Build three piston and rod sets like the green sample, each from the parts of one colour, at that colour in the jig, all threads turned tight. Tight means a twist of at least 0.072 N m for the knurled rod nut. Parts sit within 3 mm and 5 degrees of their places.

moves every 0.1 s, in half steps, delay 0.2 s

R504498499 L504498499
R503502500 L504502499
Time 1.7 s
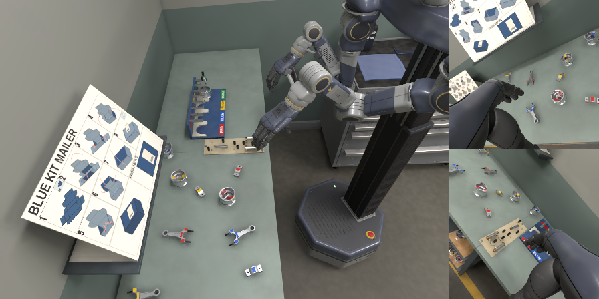C551 R547699499500600500405500468096t515488623i521606624m504606625r487607622l472604602e611710494 L523678405500600500595500532096t515512623i521394624m504394625r487393622l472396602e596680436

R502510499e500512500 L502510499e500512500
R503522497e497526500 L502524499e497524500
R504534499e496538501 L503534497e497536500
R502542499e503542500 L503542497e500542500
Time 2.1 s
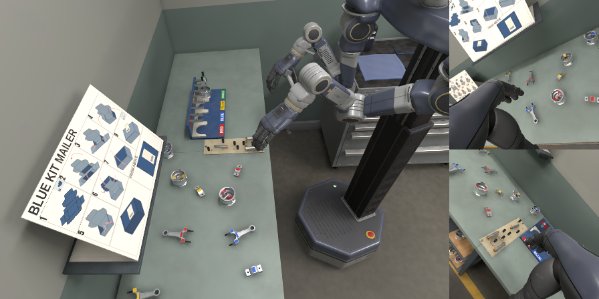C551 R547701498500600500405500468096t515488623i521606624m504606625r487607622l472604602e612711494 L523680405500600500595500532096t515512623i521394624m504394625r487393622l472396602e596681436

R502552499e517540498 L503550497e506548498
R504548499e513540499 L503546500e504546499
R504542499e506542500 L504542499e502544499
R502540499e500540500 L504540499e500542500
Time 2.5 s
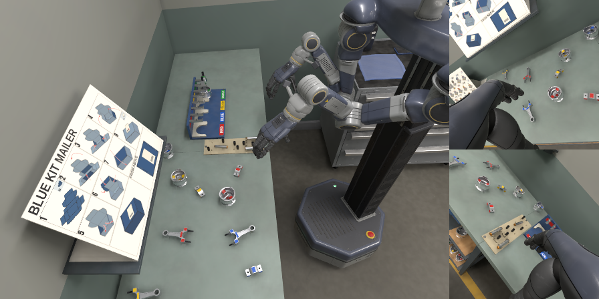C551 R547712498501600500405500468096t515488623i521606624m504606625r487607622l472604602e613719494 L523690405501600500595499532096t515512623i521394624m504394625r487393622l472396602e597691435

R502538499e497540500 L502538499e500538500
R503536500e497540500 L502538499e500538500
R504536499e496540501 L503536500e499538498
R504538499e497542500 L504538499e499540498
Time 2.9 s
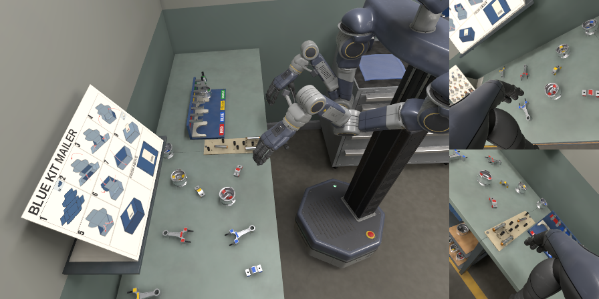C551 R547721498500600500405500468096t515488623i521606624m504606625r487607622l472604602e614728494 L523699405500600500595500532096t515512623i521394624m504394625r487393622l472396602e597700435

R503538497e497542500 L504538499e500540500
R502538499e497540500 L503538497e500540500
R502538499e497540503 L502538499e498538501
R503538500e498540501 L502538499e498540501
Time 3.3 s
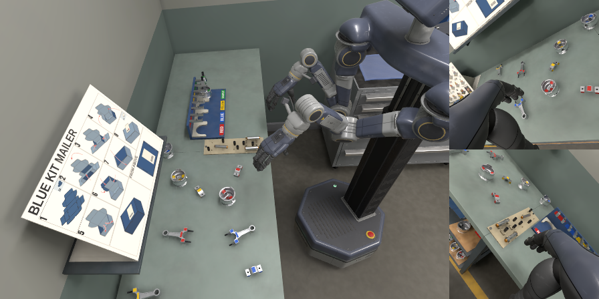C551 R547730498500600500405500468096t515488623i521606624m504606625r487607622l472604602e614737493 L523708405500600500595500532096t515512623i521394624m504394625r487393622l472396602e597709435

R502536499e497540500 L503538500e500540500
R503536500e497538500 L504536499e499538498
R504538499e498540501 L504536499e500538500
R504532499e489542502 L502532499e496536501
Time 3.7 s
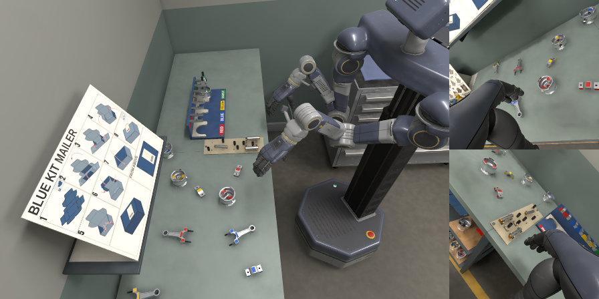C551 R547738498500600500405500468096t515488623i521606624m504606625r487607622l472604602e614746494 L523716405500600500595500532096t515512623i521394624m504394625r487393622l472396602e597717435

R502522499e477538501 L502522499e493528501
R502510499e484520500 L502510499e496514501
hold
hold
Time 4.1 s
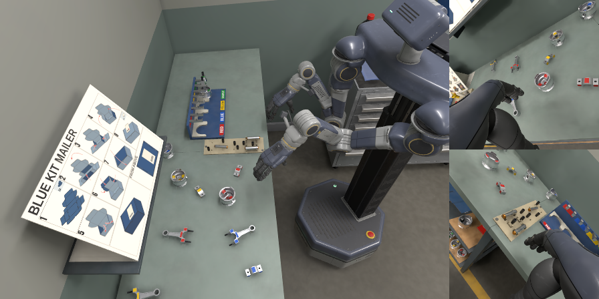C551 R547744499500600500405500468096t515488623i521606624m504606625r487607622l472604602e611755494 L523722405500600500595500532096t515512623i521394624m504394625r487393622l472396602e596725435

hold
R502500499
hold
R499498498
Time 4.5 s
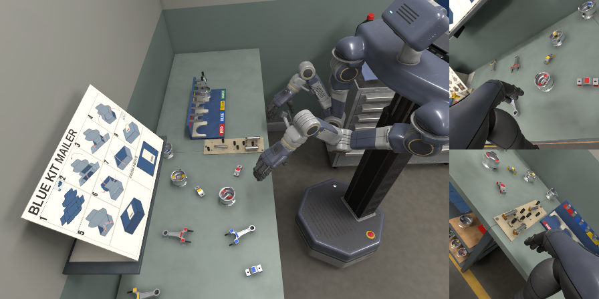C551 R547744498500600500405500468096t515488623i521606624m504606625r487607622l472604602e611755494 L523722405500600500595500532096t515512623i521394624m504394625r487393622l472396602e596725436

R495496494498498501500
R488490489497496505500
R477484483494492508500
R467476478491490511500e464500510
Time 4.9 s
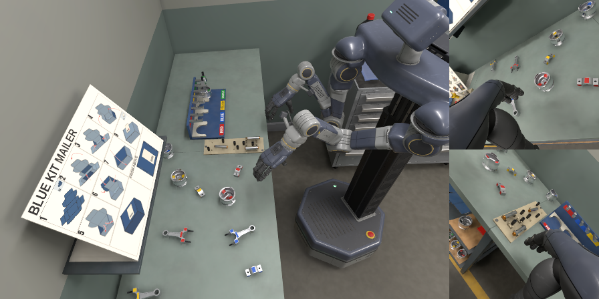C551 R546744498500600499406499467096t515488623i521606624m504606625r487607622l472604602e610755494 L523723405500600500595500532096t515512623i521394624m504394625r487393622l472396602e596725436

R458470473489486512500
R454462471489484515500
R450454467490482516500e441492520
R450448467490480516500e437488531
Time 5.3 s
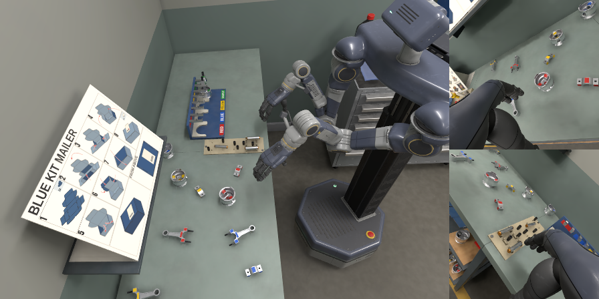C551 R537738493492599492410489459096t515488623i521606624m504606625r487607622l472604602e602755496 L523723405500600500595500532096t515512623i521394624m504394625r487393622l472396602e596725436

R451444468492478515500e432482538
R454440471496476514500e429476543
R456440474499476514500e428468552
R463442479504476510500e434462561
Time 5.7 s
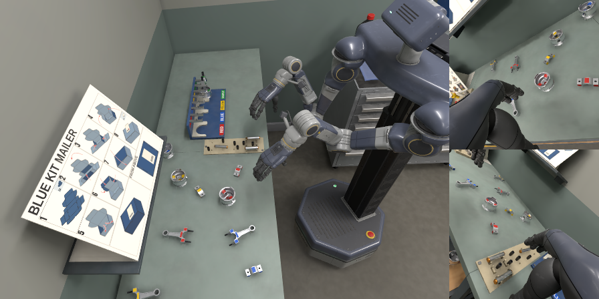C551 R525727485483597484419477446096t515488623i521606624m504606625r487607622l472604602e588752502 L523723405500600500595500532096t515512623i521394624m504394625r487393622l472396602e596725436

R470448484507476505500e437454568
R475454490510478502500e445446574
R480462499511482498500e454440578
R485472508515486492500e463434580
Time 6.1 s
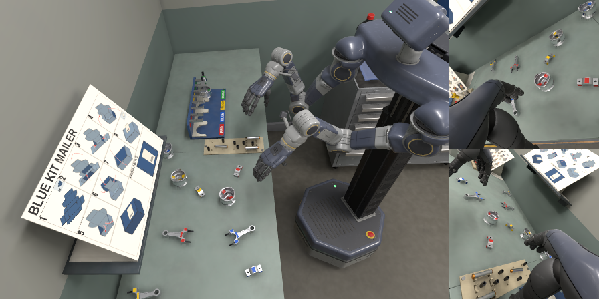C551 R517715481480597484432475431096t515488623i521606624m504606625r487607622l472604602e572743515 L523723405500600500595500532096t515512623i521394624m504394625r487393622l472396602e596725436

R489480515518490490500e473428579
R491486524519494486500e483424578
R494492532520498483500e492424573
R497496540518502481500e503428567
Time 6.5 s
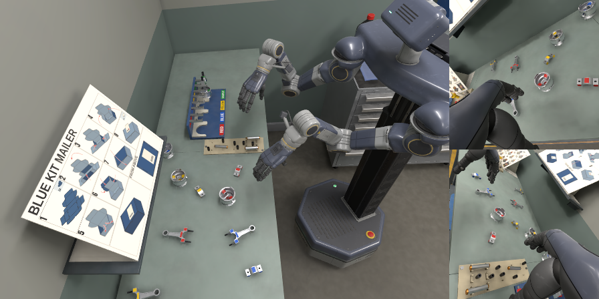C551 R513710484488599495438489422096t515488623i521606624m504606625r487607622l472604602e564729533 L523723405500600500595500532096t515512623i521394624m504394625r487393622l472396602e596725436

R500500543515506481500e510430560
R501500541515510481500e512430553
R503500543514510483500e514438543
R504500541512510484500e516444537
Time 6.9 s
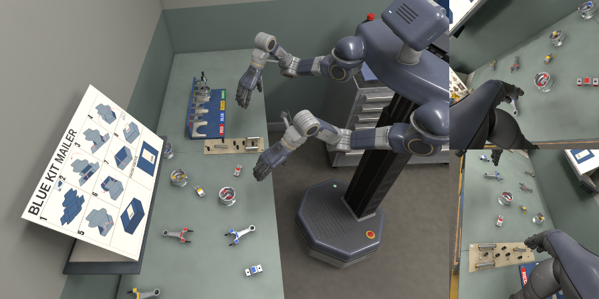C551 R513710494503600508436508424096t515488623i521606624m504606625r487607622l472604602e564712548 L523723405500600500595500532096t515512623i521394624m504394625r487393622l472396602e596725436

R505500536511510488500e515452529
R505500527508510491500e514462522
R504500520505508493500e510472515
R503498513505504496500e504482507
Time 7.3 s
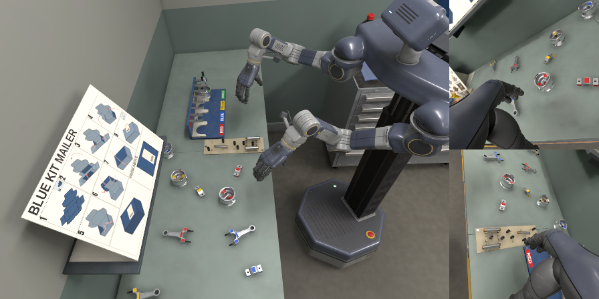C551 R514710503515597517432522430096t515488623i521606624m504606625r487607622l472604602e567699556 L523723405500600500595500532096t515512623i521394624m504394625r487393622l472396602e596725436

R504498505502502499500
R503498500
R504498499500500500500
hold
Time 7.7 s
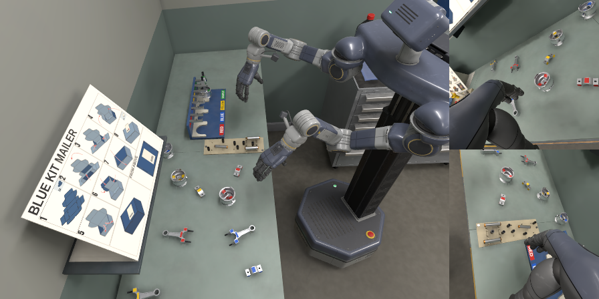C551 R514710506519597518430526433096t515488623i521606624m504606625r487607622l472604602e569695558 L523723405500600500595500532096t515512623i521394624m504394625r487393622l472396602e596725436

R503498497
hold
hold
R503498497
R505498496
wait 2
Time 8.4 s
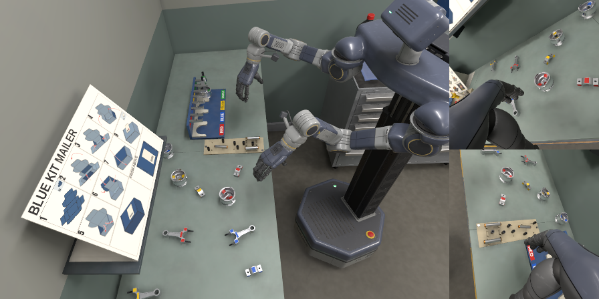C551 R514710505519597518431526433096t515488623i521606624m504606625r487607622l472604602e569695558 L523723405500600500595500532096t515512623i521394624m504394625r487393622l472396602e596725436

L505518496507496505500
L508538493514490509500
L509544492518488511500
L510540494516490510500
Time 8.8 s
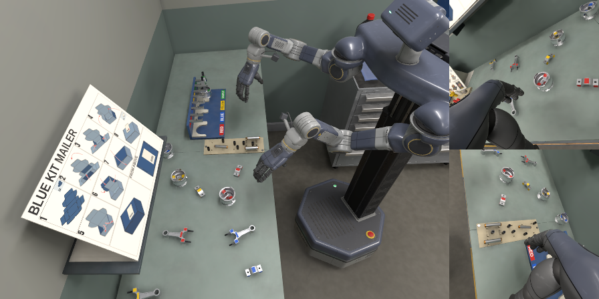C551 R514710505519597518431526433096t515488623i521606624m504606625r487607622l472604602e569695558 L523725405498600503594500534096t515512623i521394624m504394625r487393622l472396602e597727435

L507524496511494506500
hold
hold
L502498499
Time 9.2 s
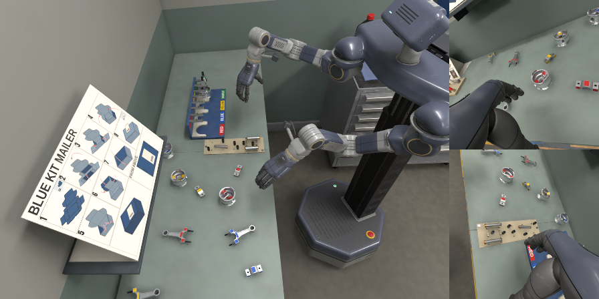C551 R514710505519597518431526433096t515488623i521606624m504606625r487607622l472604602e569695558 L524732404492599513591502540096t515512623i521394624m504394625r487393622l472396602e604733434

hold
hold
L506498498
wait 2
L503498497
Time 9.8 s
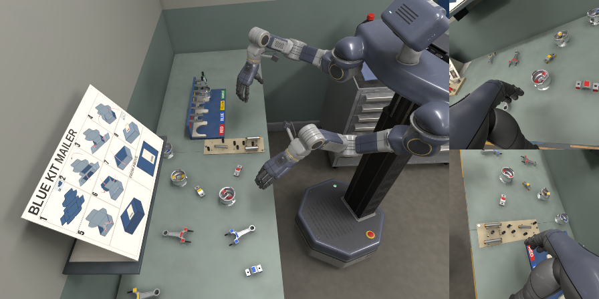C551 R514710505519597518431526433096t515488623i521606624m504606625r487607622l472604602e569695558 L524732404492599513592502540096t515512623i521394624m504394625r487393622l472396602e604733434

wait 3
L500494500500500503500
L494484500501500504500
L489472499502498509500e488496489
L484464500503498513500e484500482
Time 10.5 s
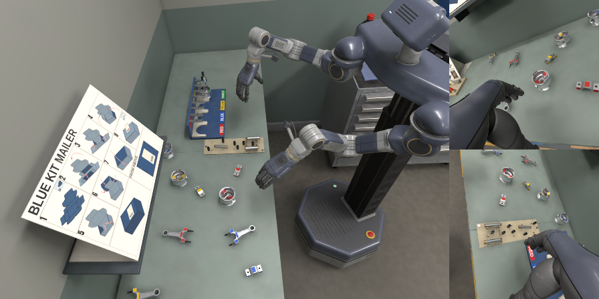C551 R514710505519597518431526433096t515488623i521606624m504606625r487607622l472604602e569695558 L524731404491599513591503540096t515512623i521394624m504394625r487393622l472396602e604733434

L482456500505498514500e482500479
L479446503505500517500e475496474
L477438504506500519500e472496468
L478432506506500522500e471496464
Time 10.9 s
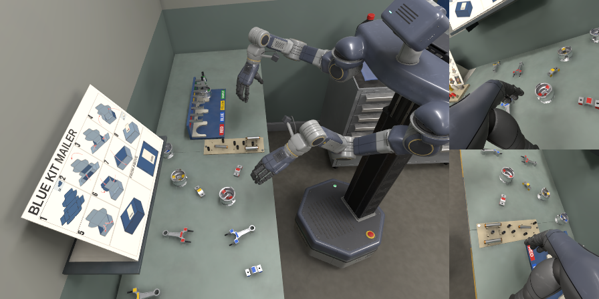C551 R514710505519597518431526433096t515488623i521606624m504606625r487607622l472604602e569695558 L519723404482597515590511542096t515512623i521394624m504394625r487393622l472396602e600732431

L480428507507500523500e469496458
L481428509506502522500e469496453
L484428512504504520500e468494445
L489434515504506520500e471494440
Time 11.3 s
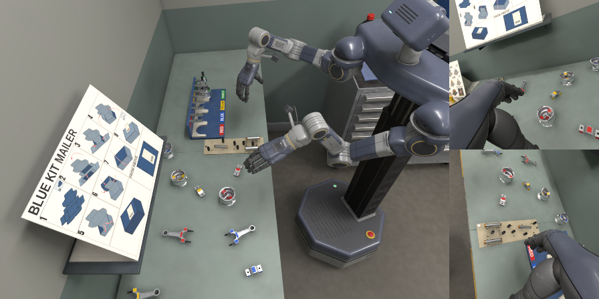C551 R514710505519597518431526433096t515488623i521606624m504606625r487607622l472604602e569695558 L514710406468593519588522542096t515512623i521394624m504394625r487393622l472396602e594732423

L493442517503506519500e474494437
L496450520500506516500e478492432
L499464520499506511500e479490428
L503480519500508506500e484490424
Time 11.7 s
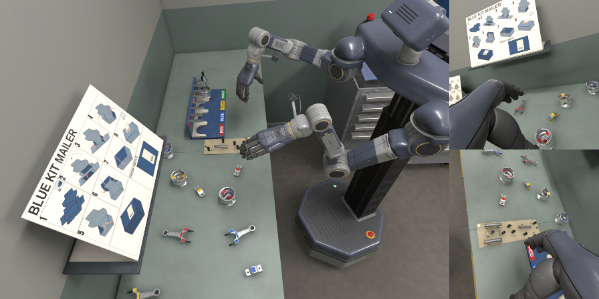C551 R514710505519597518431526433096t515488623i521606624m504606625r487607622l472604602e569695558 L510694410455586522585535539096t515512623i521394624m504394625r487393622l472396602e587730411

L506494519497508500500e488488423
L508510515495506497500e495488422
L509526511495504494500e501490422
L511540506496504490500e505488424
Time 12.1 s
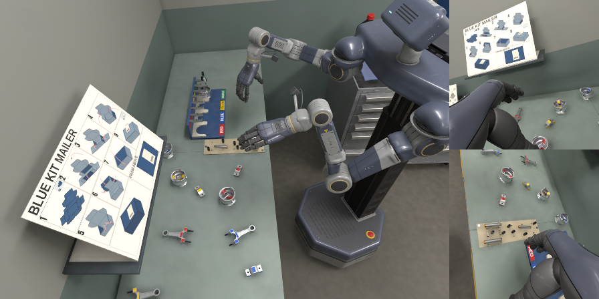C551 R514710505519597518431526433096t515488623i521606624m504606625r487607622l472604602e569695558 L510690415454586522586538534096t515512623i521394624m504394625r487393622l472396602e583728394

L514552501495502486500e509486426
L518560493494500481500e513486430
L519566486496498480500e517486435
L521570482497496479500e520486438
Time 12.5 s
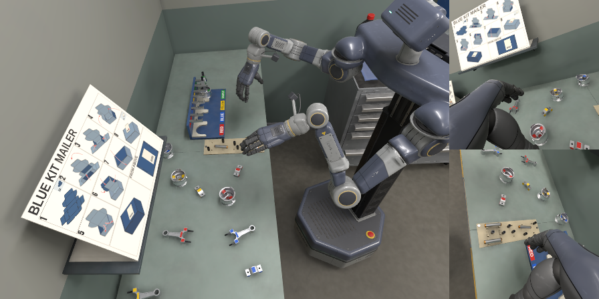C551 R514710505519597518431526433096t515488623i521606624m504606625r487607622l472604602e569695558 L512701415462590519590531531096t515512623i521394624m504394625r487393622l472396602e585725377

L524570476497494479500e521488445
L524568473497494479500e520488450
L526562475496494480500e520488456
L526556475497494481500e519490464
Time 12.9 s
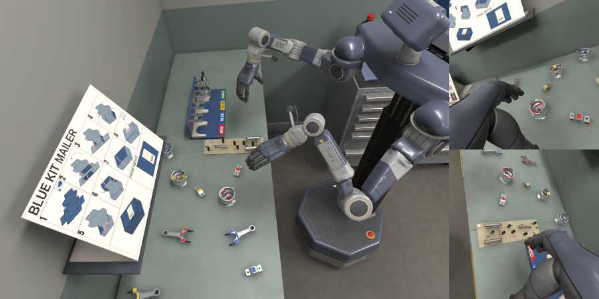C551 R514710505519597518431526433096t515488623i521606624m504606625r487607622l472604602e569695558 L516714412474595516592519533096t515512623i521394624m504394625r487393622l472396602e589722364

L524548476497494484500e516492470
L521540479499494487500e514492477
L518528484499494490500e511494482
L514518488499496493500e506496489
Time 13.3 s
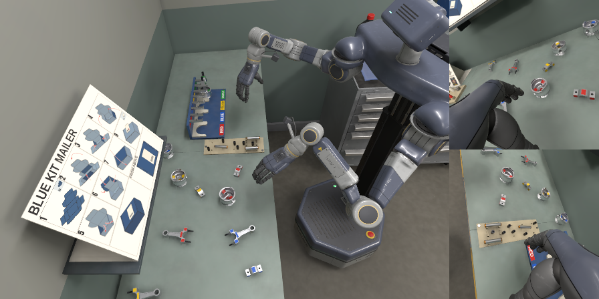C551 R514710505519597518431526433096t515488623i521606624m504606625r487607622l472604602e569695558 L522728406487598513592507537096t515512623i521394624m504394625r487393622l472396602e593720355

L508508493
hold
hold
hold
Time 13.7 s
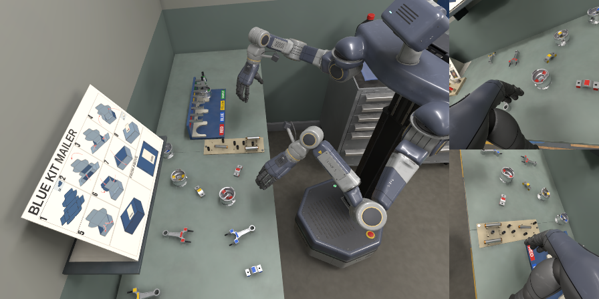C551 R514710505519597518431526433096t515488623i521606624m504606625r487607622l472604602e569695558 L524732404492599512592502540096t515512623i521394624m504394625r487393622l472396602e595719353

hold
Lr500501500
Li501500500m501500500r500518501l500505503
Li502500500r500547490l503533506
Li502500500m502500500r502563461l507560489
Lr503545449l507558460
Lr502519457l502530455
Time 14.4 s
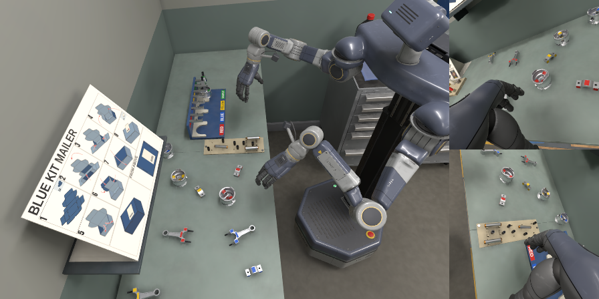C551 R514710505519597518431526433096t515488623i521606624m504606625r487607622l472604602e569695558 L524732404492599512592502540096t515512623i522395624m505394625r487428618l474416609e595719353

Ll501506469
Ll501499491
L502500499t500497501i501506501m500503500r500500497l501500495
L486508491507496505500t500489501i501508501m500512500
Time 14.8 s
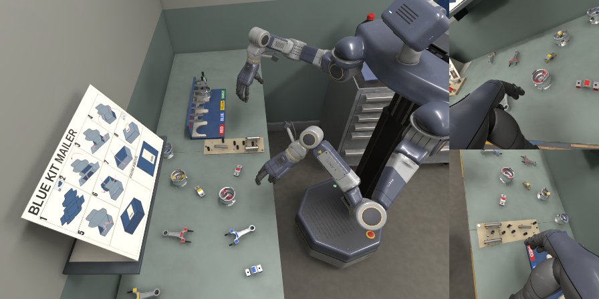C551 R514710505519597518431526433096t515488623i521606624m504606625r487607622l472604602e569695558 L524732404492599512592502540096t515512623i523394624m506394625r490460568l478461563e595719353

L466516482516490510500t500489501i500507501m500512500
L444526472527482516500t500494500i500505500m500505500
L426532464535476522500t500498500i500502500m501500500e533538508
L418538460538474525500t500493501i500505500m500504500e532538512
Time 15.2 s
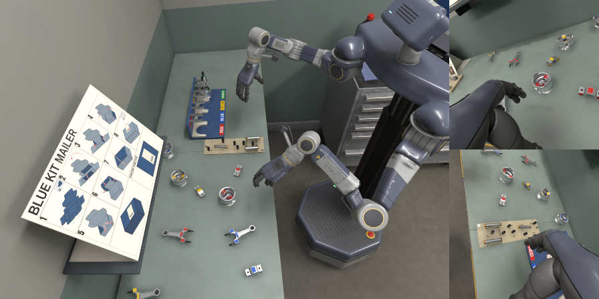C551 R514710505519597518431526433096t515488623i521606624m504606625r487607622l472604602e569695558 L518735402487597520589503545083t515502624i524402626m506405625r490460566l479461559e597722353

L415540460538474525500t500498500i500502500m500503500e523538520
R503498500 L416542465537476524500t500493501i500503501m500503500e514532525
L420542472534478524500t500502500i500500499m500499500e504524529
L441540490523484517500i500500499e495516525
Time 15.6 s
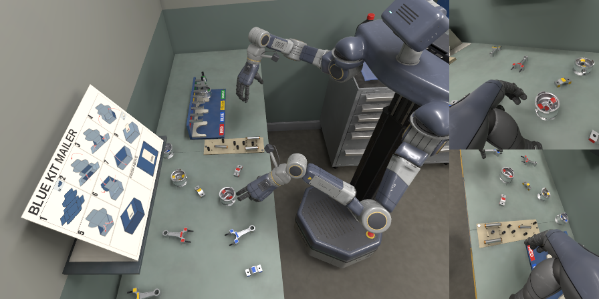C551 R514710505519597518431526433096t515488623i521606624m504606625r487607622l472604602e569695558 L499743394466585541579502562076t515498625i524407626m506407625r490460566l479461559e603730356

L466536506511492509500i500499499
L485520510i500499500
hold
hold
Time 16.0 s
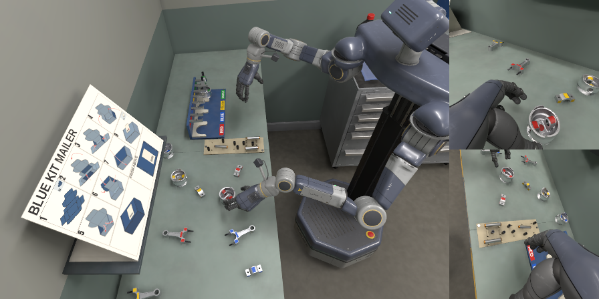C551 R514710505519597518431526433096t515488623i521606624m504606625r487607622l472604602e569695558 L487751393454574549573500569078t515499625i524407625m506406625r490460566l479461559e602734361

L502498499
hold
L500500500
L494510508500498500500
L485524516
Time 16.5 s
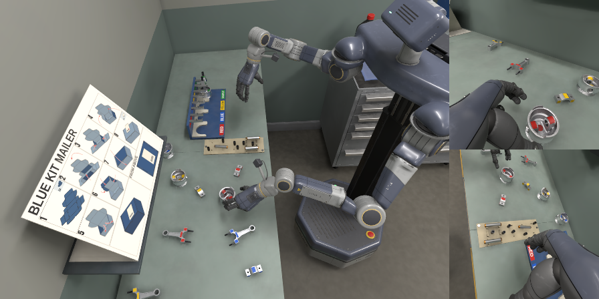C551 R514710505519597518431526433096t515488623i521606624m504606625r487607622l472604602e569695558 L486751394454574549572500569078t515499625i524406625m506406625r490460566l479461559e602734362

L479534521
L477538523
L482532521
L486524517
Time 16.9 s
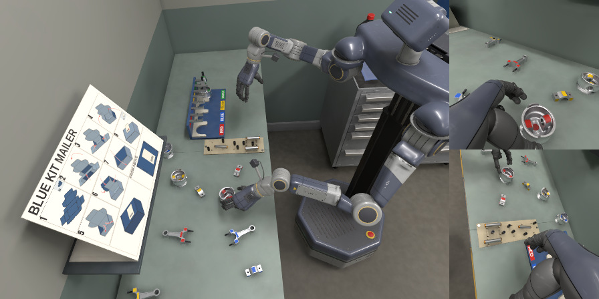C551 R514710505519597518431526433096t515488623i521606624m504606625r487607622l472604602e569695558 L483756397453574548572500570078t515499625i524406625m506406625r490460566l479461559e600734364

L494514508
hold
hold
hold
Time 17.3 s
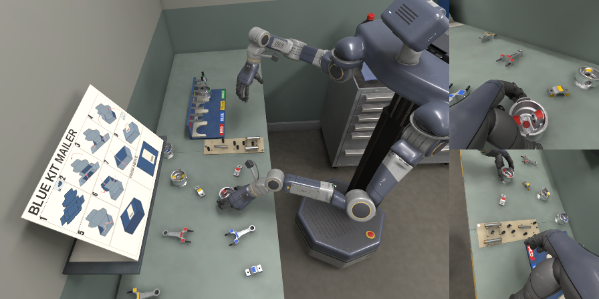C551 R514710505519597518431526433096t515488623i521606624m504606625r487607622l472604602e569695558 L479762401453574548572500570078t515499625i524406625m506406625r490460566l479461559e597733368

Lt500498499i500507500m500505500
hold
Lt500497500i500506501m500505500
Lt500495500i500506500m500505500
Lt500494500i500506500m500505500
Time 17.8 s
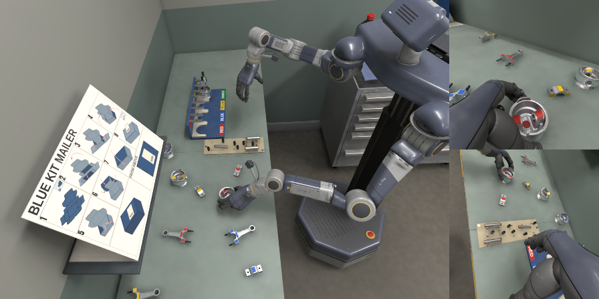C551 R514710505519597518431526433096t515488623i521606624m504606625r487607622l472604602e569695558 L479762401453574548572500570074t515498625i524410625m506409625r490460566l479461559e597733368

Li500499500m500505500
Lt500501500m500505500
Lt500494500i500504500m500502500
Lt501482500i499510500m500507499r500499498l500499498
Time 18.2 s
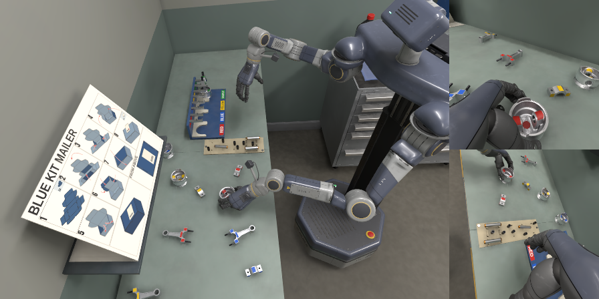C551 R514710505519597518431526433096t515488623i521606624m504606625r487607622l472604602e569695558 L479762401453574548572500570066t515495624i524413626m506415626r490460566l479461559e597733368

Lt501471497i499515499m500512498r500500497l501500497
Lt502468496i499515499m500514497r500500497l501500497
L502498499i499516498m500515497r500500497l501499497
Lr500500497l501500498
Lr500500497l500500498
Lr500500497l500500498
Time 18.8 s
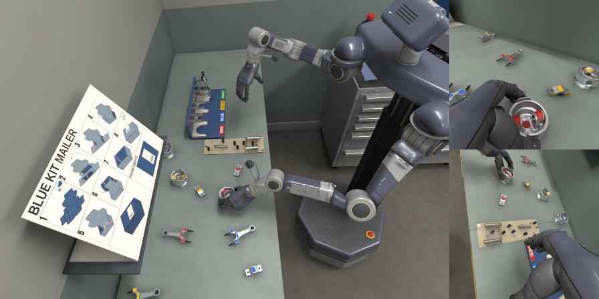C551 R514710505519597518431526433096t515488623i521606624m504606625r487607622l472604602e569695558 L479762401453574548572500570062t515492625i524416626m507416625r490460562l479460556e597733368

hold
L504494499r500499498l500499498
L506474498500498500500
L511448498500494500500e492488491
L536424498498476501500r500499498l500499499e500498497
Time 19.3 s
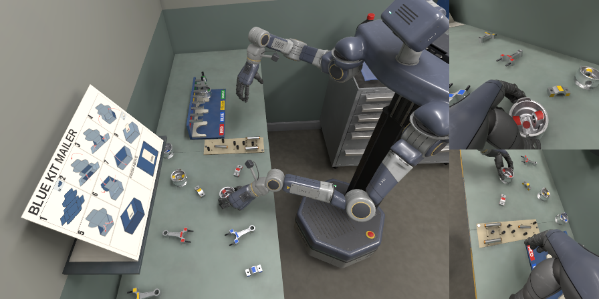C551 R514710505519597518431526433096t515488623i521606624m504606625r487607622l472604602e569695558 L479762401454574548572500570061t515493625i524416625m507416625r490460558l479460553e597733368

L565410496498454501500e503508513
L584402493500438500500e494506524
L588400495500434500500t503469495r499498499l500499499e475494530
L585402494500434500500e460480533
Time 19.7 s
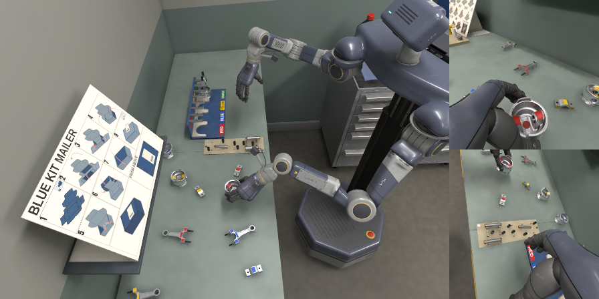C551 R514710505519597518431526433096t515488623i521606624m504606625r487607622l472604602e569695558 L489745399443575535553500585061t514493625i524417625m507416625r490459556l478459551e598734368

L581406493500438500500e449468536
L567424495500450500500e454468532
L548444498498462501500e469482540
L533462498498474501500e489506560
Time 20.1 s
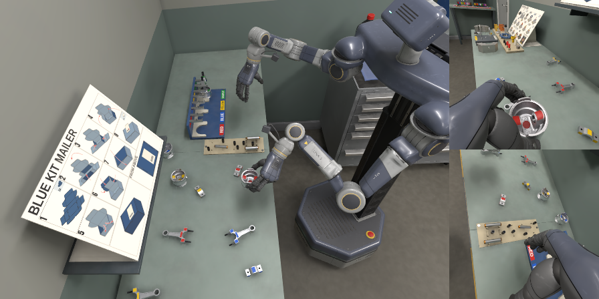C551 R514710505519597518431526433096t515488623i521606624m504606625r487607622l472604602e569695558 L506725397433574506509500600061t514493624i524416625m507416625r490457556l478458551e590730375

L520482499500486500500e500514545
hold
Lt504469496
hold
